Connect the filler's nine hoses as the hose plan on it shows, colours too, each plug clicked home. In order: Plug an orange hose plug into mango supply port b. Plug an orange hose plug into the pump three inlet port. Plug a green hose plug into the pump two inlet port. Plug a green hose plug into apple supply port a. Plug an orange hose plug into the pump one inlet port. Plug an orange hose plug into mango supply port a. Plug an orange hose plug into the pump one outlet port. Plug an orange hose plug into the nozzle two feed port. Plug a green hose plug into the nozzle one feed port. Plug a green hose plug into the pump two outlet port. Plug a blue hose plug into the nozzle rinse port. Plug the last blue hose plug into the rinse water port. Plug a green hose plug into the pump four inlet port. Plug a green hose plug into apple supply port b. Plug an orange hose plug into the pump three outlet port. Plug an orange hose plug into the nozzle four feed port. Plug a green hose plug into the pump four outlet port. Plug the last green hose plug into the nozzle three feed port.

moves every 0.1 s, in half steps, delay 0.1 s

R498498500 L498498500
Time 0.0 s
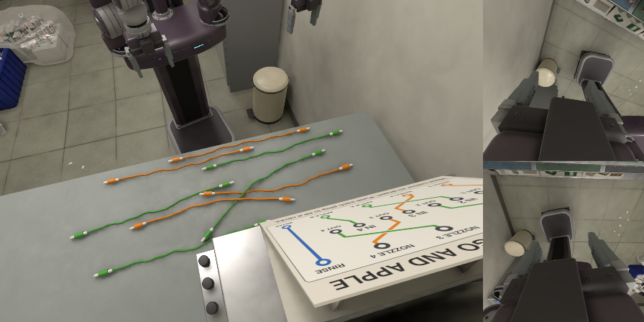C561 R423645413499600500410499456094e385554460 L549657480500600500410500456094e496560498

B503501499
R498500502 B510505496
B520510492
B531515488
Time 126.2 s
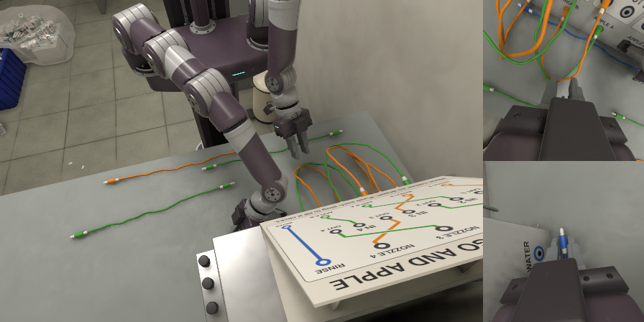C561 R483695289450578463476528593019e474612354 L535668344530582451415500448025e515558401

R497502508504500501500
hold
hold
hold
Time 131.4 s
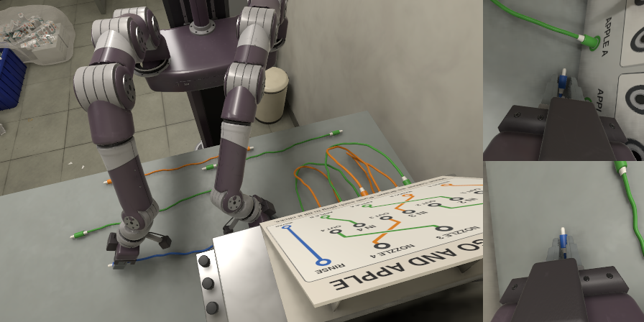C561 R405690273450579464475526593014e430591338 L518695298561579490522472407019e496612361

L498500510508500501500
L498500510508500501500
hold
hold
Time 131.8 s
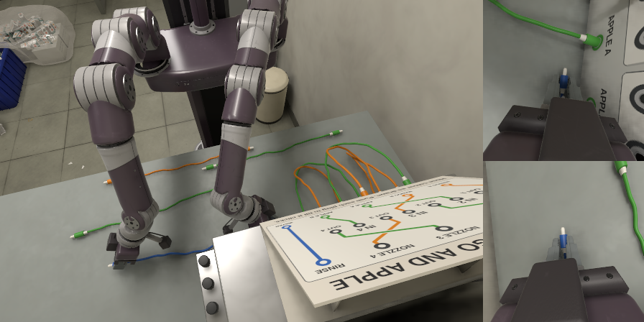C561 R405690273450579464475526593014e430591338 L518695299560580494522477405019e496614360

L501500504
L501500504500500502481
hold
hold
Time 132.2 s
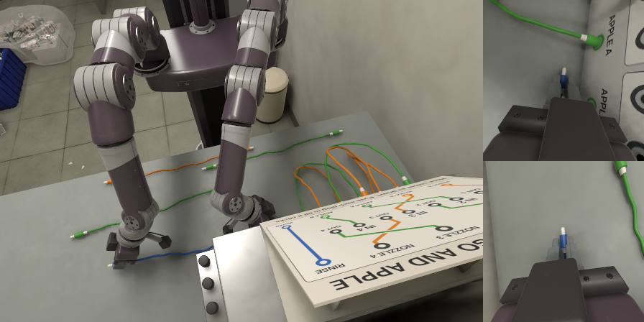C561 R405690273450579464475526593014e430591338 L518695299560580494522477405014e496613360

hold
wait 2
R503478509500496502500 L499480506500506500500
R504456515501492504500 L496458510500514498500
R507430521503484507500 L490432512502522498500
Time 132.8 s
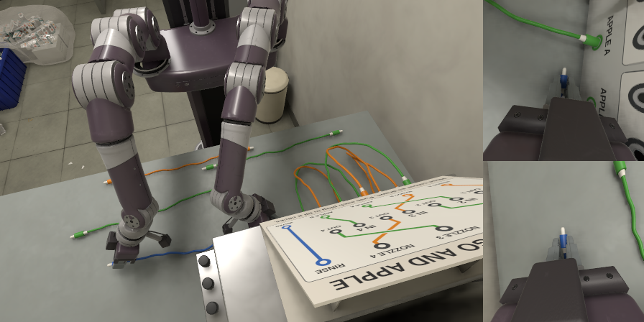C561 R406686274450578463472526593014e430587339 L517691300560580492517477404014e495607361

R510416526505476509500 L485422516505528497500
R518422525507470509500 L480438513507532497500
R525438520508468512500 L474466508507532497500
R530450515508466512500 L473484504507530497500
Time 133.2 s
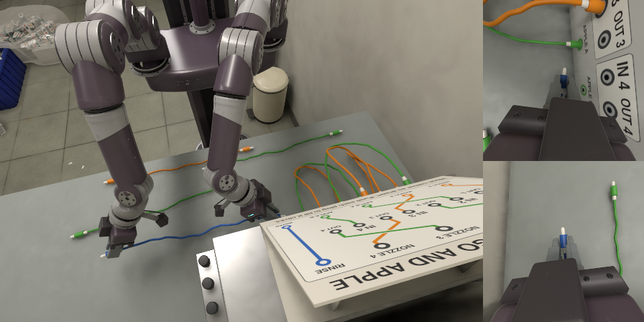C561 R409671278453577456453520586014e431572346 L513680302559579481495480402014e493592365

R530454513508464513500 L473490502504528499500
R532456516508464513500 L473492502504528499500
R532456517506464511500 L471490503504528499500
R532454517506464511500 L471490503504530499500
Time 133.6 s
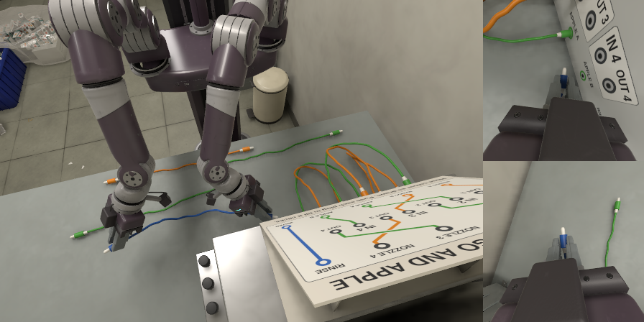C561 R415662281459575448431511571014e432563352 L507678302555579472475484405014e491587367

R532454516506464511500 L471490503502530498500
R532456516508464512500 L473492504502528498500
R532458516508464512500 L473492504504528499500
R532456516508466512500 L471492503504530499500
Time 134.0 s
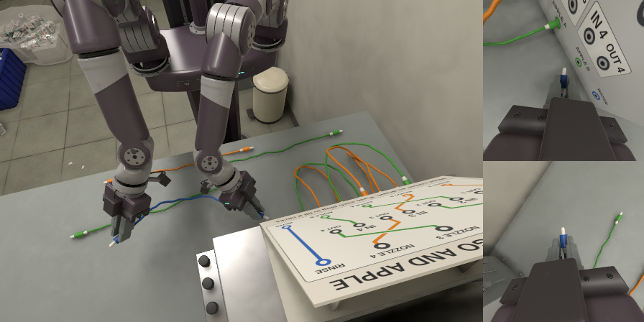C561 R421654284467575443414501551014e432555359 L501677302550578463455487412014e489583370

R532456516506466511500 L471492503504530499500
R534456516506464511500 L473492506505530497500
R534456516506464511500 L473490504505528497500
R533456518508464512500 L471492505504528499500
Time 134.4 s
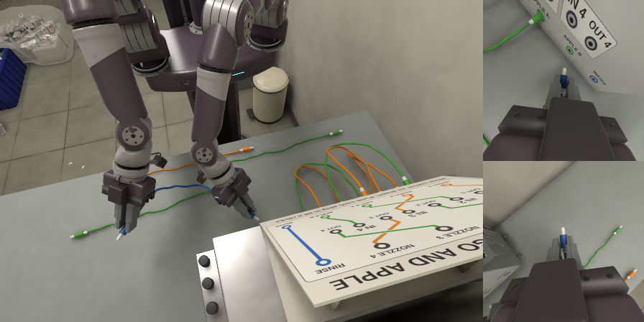C561 R428645287476575439404491527014e432548366 L495675302543579455437491423014e487580372

R532458517508464512500 L471492505504530499500
R532458517506464511500 L471492505504530499500
R532458517506464511500 L471490503504528499500
R533456518506466511500 L471492503504528499500
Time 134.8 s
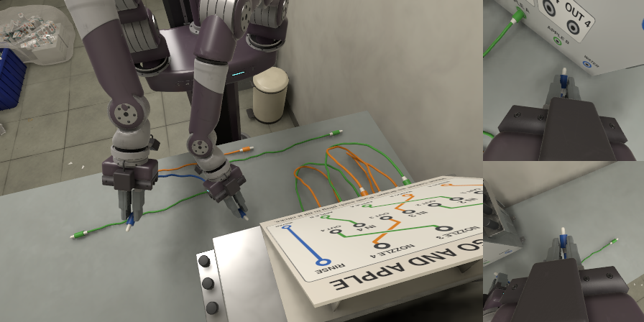C561 R435636290486577437402482501014e431542374 L488674303534580450422494438014e487577374

R532458517508466512500 L471494501505530497500
R528464515507470509500 L477510494505534497500
R524472512505476507500 L485524483505536497500
R515484507503486505500 L495544471504536499500
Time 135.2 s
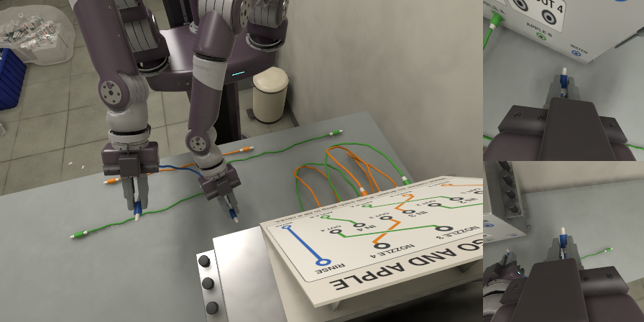C561 R440629293494579439405476479014e430538380 L483676301523581446409498458014e487577374

R507494505502494502500 L504552462504532499500
R502498502 L509544461502524498500
L510522465500514500500
L508506477
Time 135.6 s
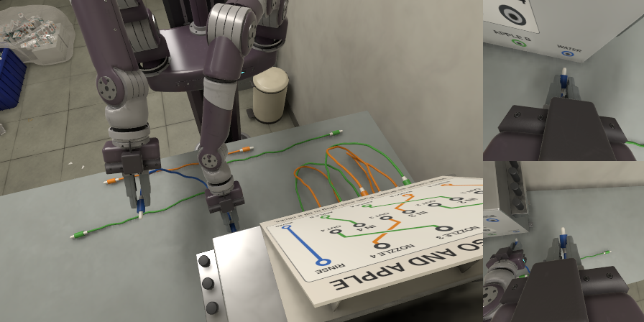C561 R441628293495579439406475476014e430538380 L484685293515582445403500474015e490585368

L506500489
L502500498
hold
hold
hold
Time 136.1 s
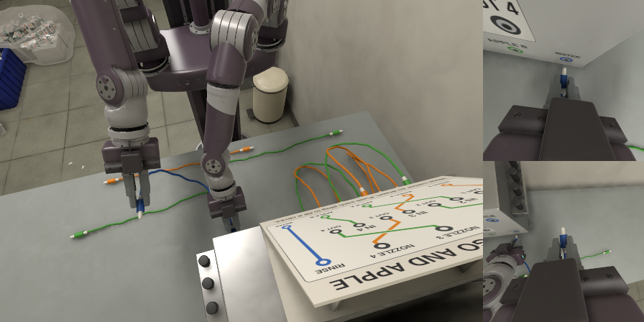C561 R441628293495579439406475476014e430538380 L485685291514582444403500475015e491586368

L502498502
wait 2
L506500491500502500500
L508502479500504500500
L510502475
L510500479
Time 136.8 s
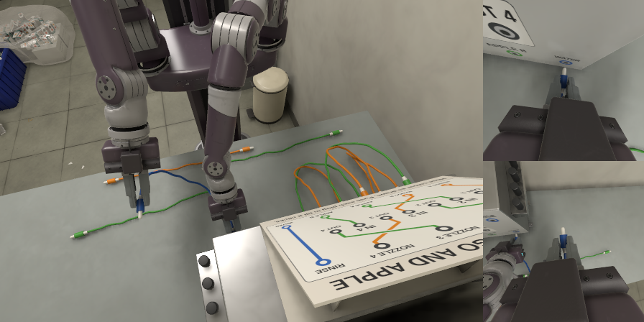C561 R441628293495579439406475476014e430538380 L485686288513582444403500476015e492588366

L507498483
L507496483
L508496479
L510496475496500499500
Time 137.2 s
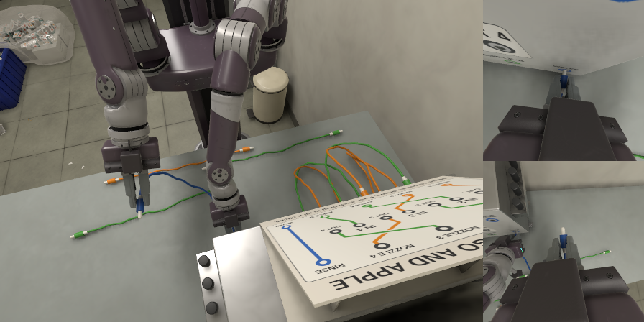C561 R440628293495579439406475476014e430538380 L486686285513582445403500477014e493590364

L511496471494500499500
L512496467492498497500
L512494467
L508494475496500499500
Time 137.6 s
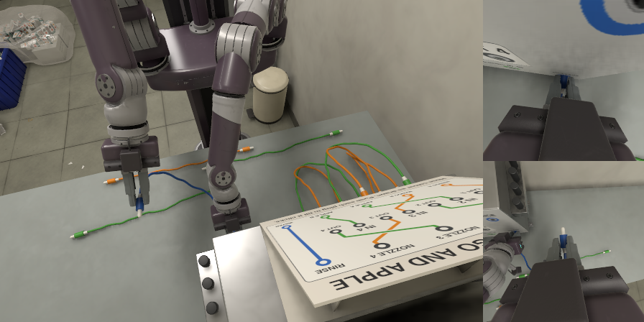C561 R440628294495579439406475476014e430538380 L487686283514582445403500476014e493592363

L508492475498500502500
hold
L507494481496500499500
L506496487
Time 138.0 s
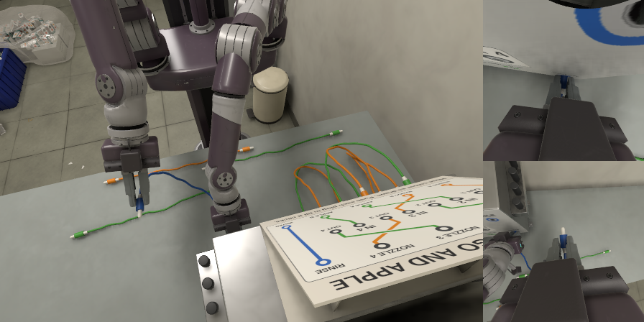C561 R440628294495579439406475476014e430538380 L487686283512583446403499477014e493591363

L505496493
L502498498
hold
L502498498
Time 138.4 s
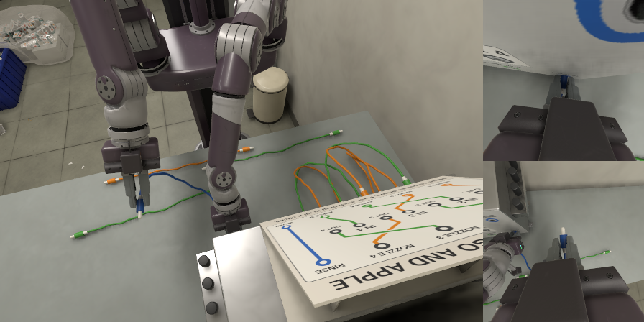C561 R441628293495579439406475476014e430538380 L487686283513583445403500477014e493591363

hold
hold
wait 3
L503498494496500499500
L504498490
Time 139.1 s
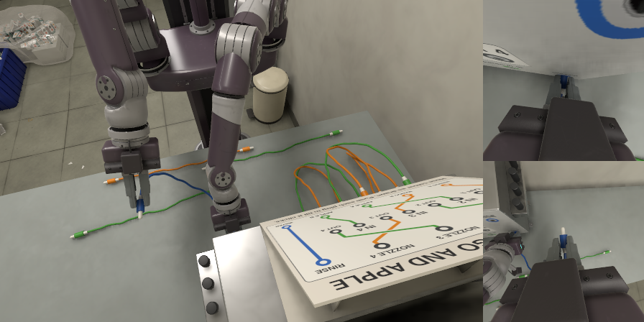C561 R441628293495579439406475476014e430538380 L487686283513583445403500477014e493591363

L507496483494500499500
L508496475
L509494473
hold
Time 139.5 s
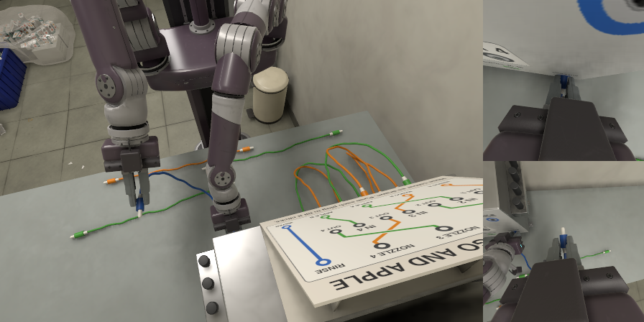C561 R440628294495579439406475476014e430538380 L487686283513583445403500477014e493592363

L509492473496500499500
L508490475498500500500
L508492479
L504494487
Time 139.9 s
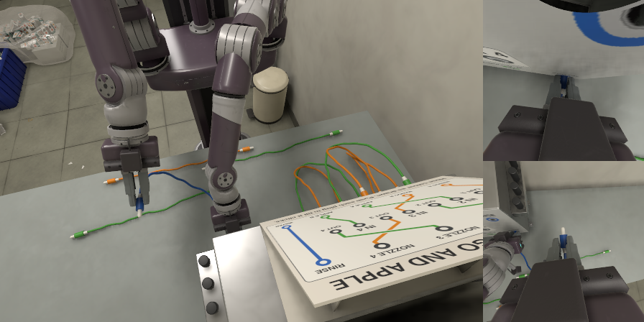C561 R440628294495579439406475476014e430538380 L487686283512584447403500477014e493591363

L503496492
L503498496
L502498498
hold
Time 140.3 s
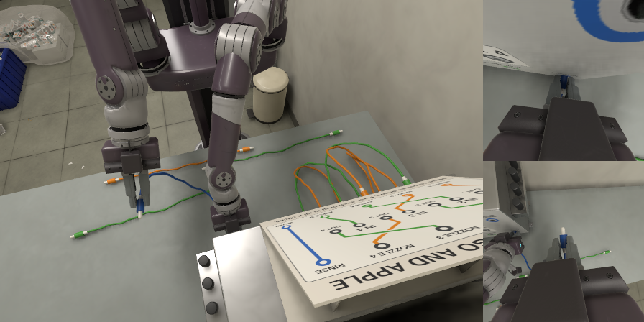C561 R441628293495579439406475476014e430538380 L487686283513583446403500477014e493591363

hold
hold
hold
hold
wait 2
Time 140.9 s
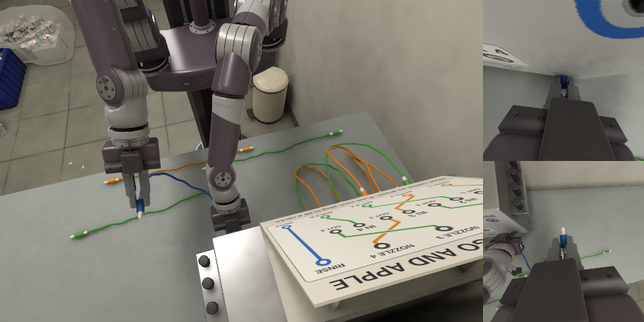C561 R441628293495579439406475476014e430538380 L487686283513583445403500477014e493591363

L500496498496500499500
L503496492
L504496487496500499500
R502498502 L508496479494500499500
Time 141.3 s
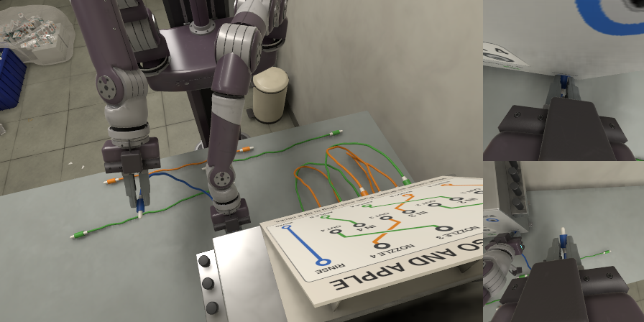C561 R441628293495579439406475476014e430538380 L487686283513582445403500477014e493591363

L509494473
hold
L507492473496500499500
L507490473
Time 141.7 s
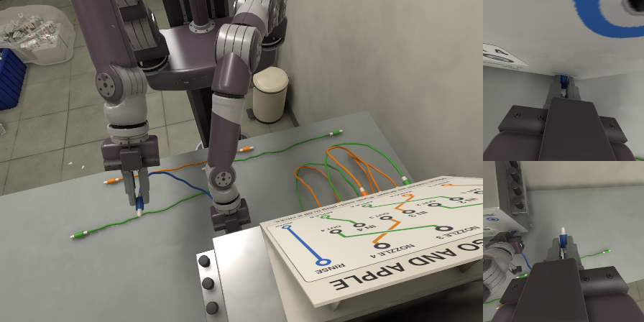C561 R440628294495579439406475476014e430538380 L487686283513583446403500477014e493592363

L507490473496500499500
L506492479
L505494485
L504496490
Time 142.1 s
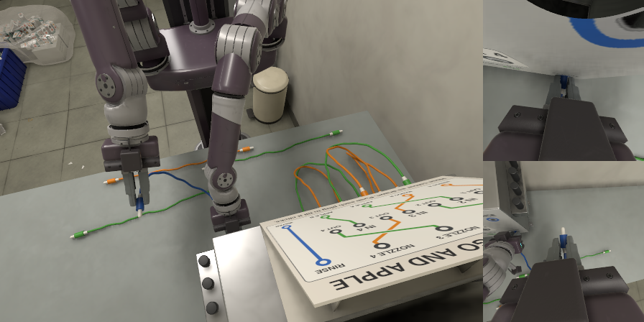C561 R441628294495579439406475476014e430538380 L487686283513583446403500477014e493591363

L501496496
L500496498
hold
hold
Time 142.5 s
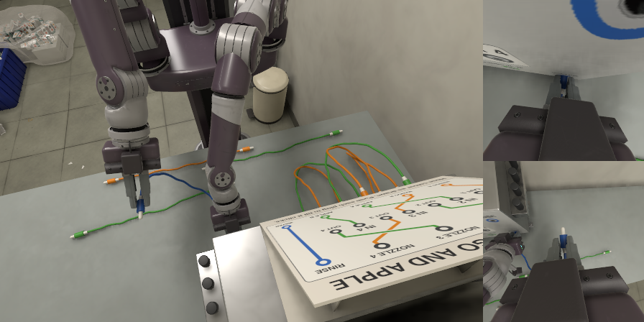C561 R441628293494579439406475476014e430538380 L487686283513583445403500477014e493591363

hold
hold
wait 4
L500496502
L499496504
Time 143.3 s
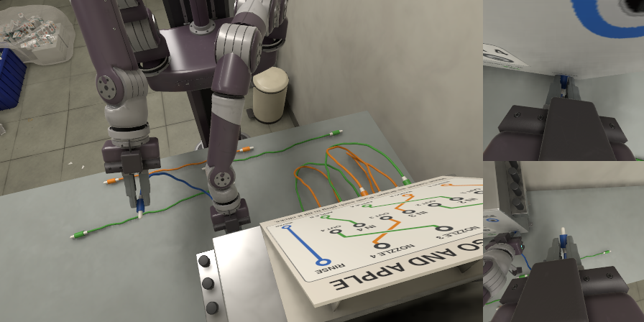C561 R441628293495579439406475476014e430538380 L487686283513583445403500477014e493590363

L499496506
hold
hold
hold
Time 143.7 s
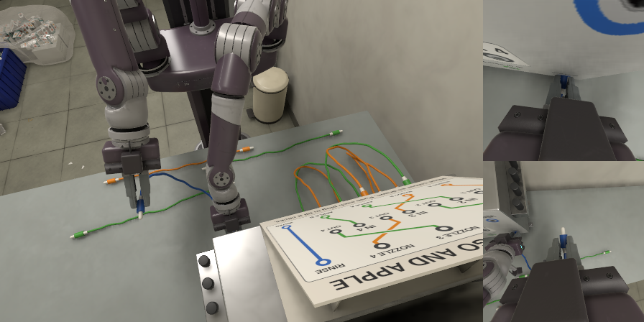C561 R441628293495579439406475476014e430538381 L487686283513582445403500477014e492590364

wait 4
L499496506500500500511
hold
hold
hold
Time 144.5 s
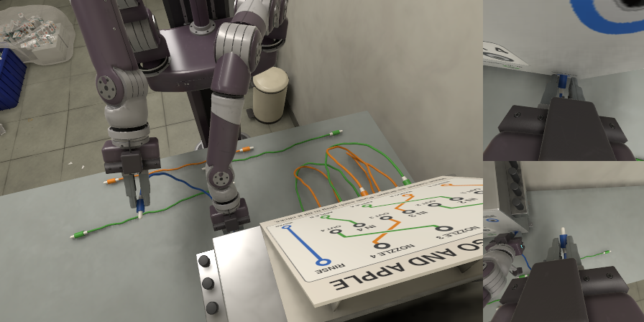C561 R441628293495579439406475476014e430538381 L486685284513582445403500477025e492590364

hold
L501498504
L501490508
L497472520500496500500
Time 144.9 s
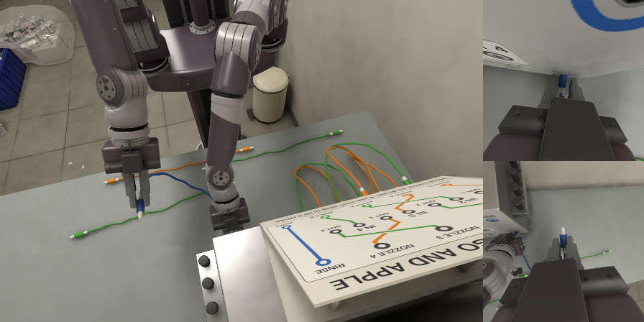C561 R441628293494579439406475476014e430538380 L486685284513582445403500477025e492589364

L496452534498494500500
L499436557498488500500
L509430579500482500500
L527440594502474500500
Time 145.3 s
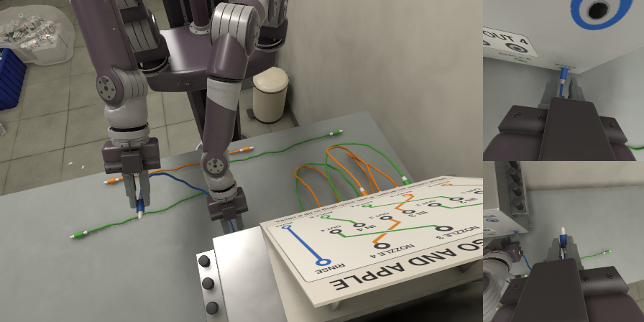C561 R441628293495579439406475476014e430538380 L486675292517582445404500471025e491576371

R505498505 L543458605502468500500
R523504508 L553470608502464500500
R547510512 L555472609502464498500
R574516517e515502496 L555474609502464498500e511458555
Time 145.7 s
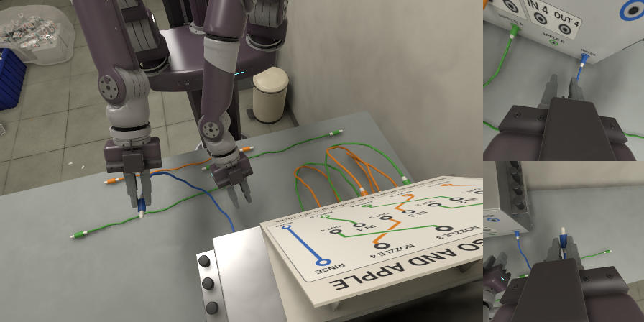C561 R443629294494579439406475477014e432538380 L494667313528582450413499451025e492562382

R592520522500498500500e542512491 L554474611500462498500
R599522525 L556474611500462500500
R601522525 L556474611502462500500
R601526525 L554474611502462498500
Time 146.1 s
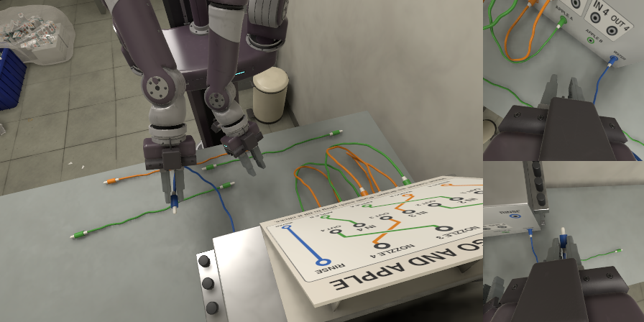C561 R462633298494579439406475476014e442541378 L505661335539582458428498430025e495554394

R600526523 L552474610502464498500
R591530515 L550474610502464498500
R576536505 L549474606502464498500
R543548483 L542478588502470498500
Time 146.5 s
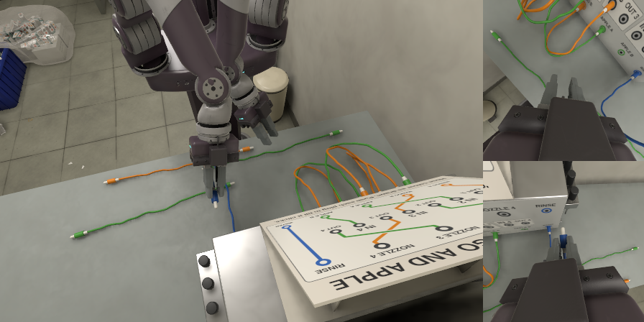C561 R481639302494579439406474476014e454548376 L515656357548582469447499415025e499546405

R514554466 L530484564502478498500
R501540460 L514492535502486498500
R498520463
R500504476
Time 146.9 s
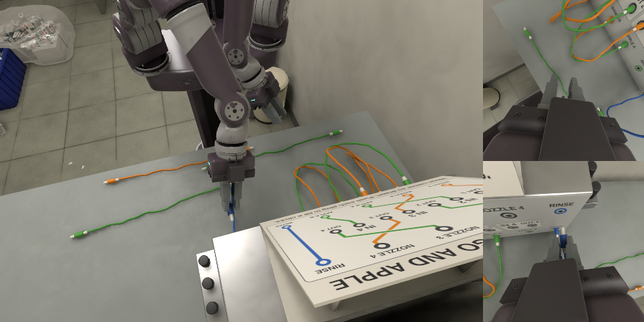C561 R486649295494579439406475476014e458555369 L521654368552582476459499409025e501544409

R500500488
L501498504
hold
R498498502
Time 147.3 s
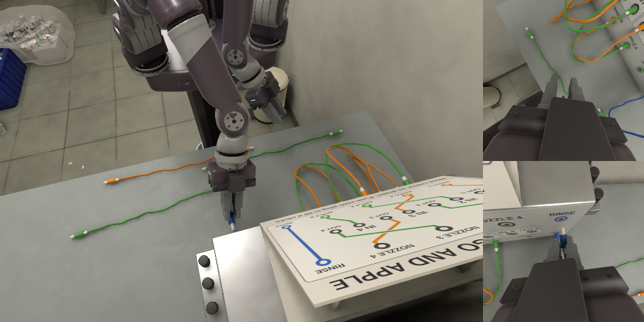C561 R486649292495579439406475476014e458556368 L521654368552582477460500408025e501544409

hold
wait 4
R498498502 L498500502
R496498501 L496500501
hold
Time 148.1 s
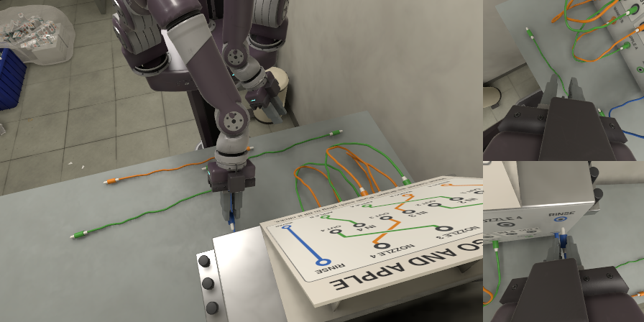C561 R486649292495579439406475476014e458556367 L520654368552582477460500408025e501544408

hold
hold
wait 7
R501498492504498501500
R505496483508494501500
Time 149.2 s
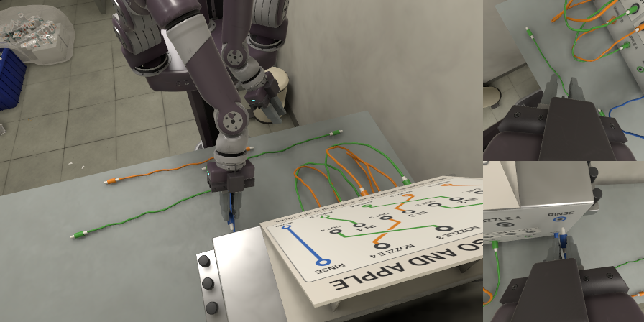C561 R485649292495579439406475476014e458556367 L520654368552582477460500408025e501544408

R507496481508494501500
R505496481
R505496483
R505496483498500500500
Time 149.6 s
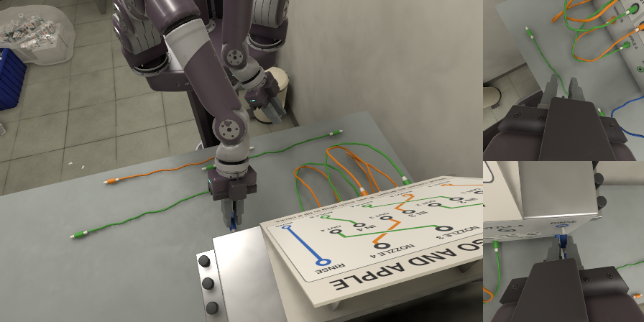C561 R487649288495582443407475472014e458558364 L520654368552582477460500408025e501544408

R505496481496500499500
R506496477
R506496475494500497500
R507496471
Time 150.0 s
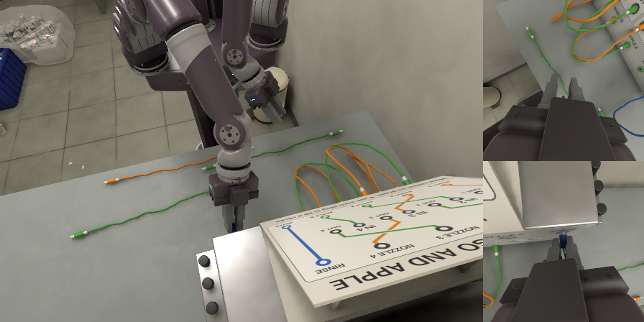C561 R487649285495582443407475472014e458560363 L520654369552582477460500408025e501544408

R507494473
R505492481498498500500
R505492481498498500500
R505490483498498500500
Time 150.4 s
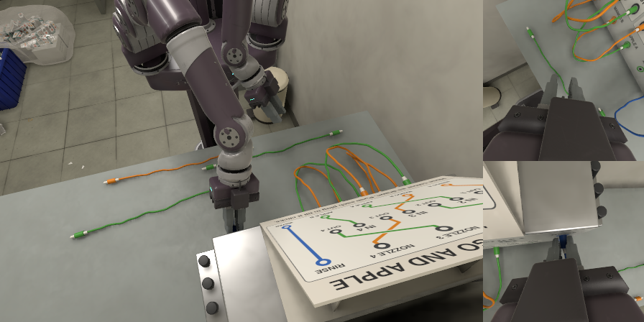C561 R488649284495582444407475472014e458561362 L520653369552582477460500408025e501544408

R504492487
R503494492
R502498498
R499498504
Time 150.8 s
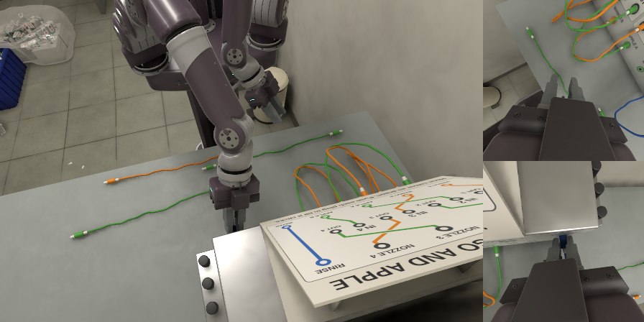C561 R488649284495582444407475472014e458561362 L520654368552582477460500408025e501544408

R499500504
hold
hold
R499498504500498500511
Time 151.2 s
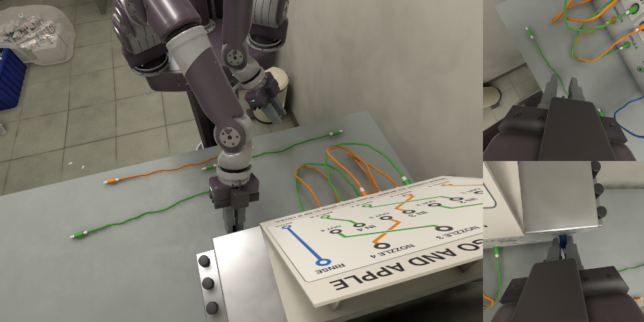C561 R488649284495581442407475472014e458560363 L520654368552582477460500408025e501544408

hold
R499498504
hold
L504500503
R499496504 L523506508500492500500
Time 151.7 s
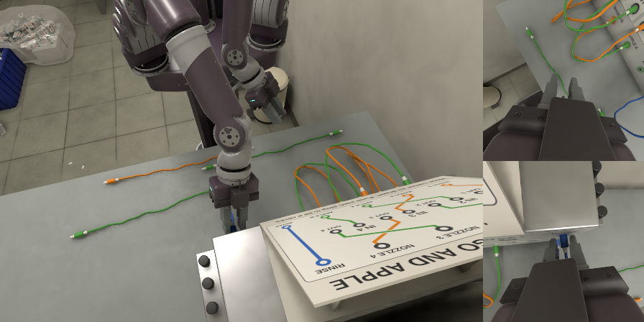C561 R488649285496582442408475471025e458560363 L520654368552582477460500408025e501544408

R501490506500502500500 L550516517500482500500
R501474518500504500500 L577526525500474500500
R500456535498510498500 L594534530500468500500
R497446554498518498500 L604536532498464500500
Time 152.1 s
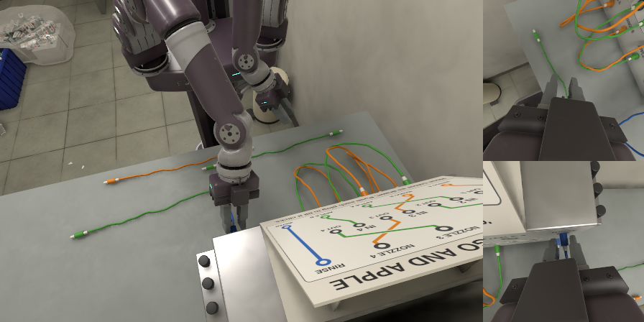C561 R488646287495581442407475473025e457556367 L532658371555582485473500404025e507547404

R492450570499528496500 L606536534498464500500
R482480570497534495500 L606536534498464498500
R475514565497538495500 L604536534500462498500
R469530562497540495500e507500507 L604536530500464498500e572540480
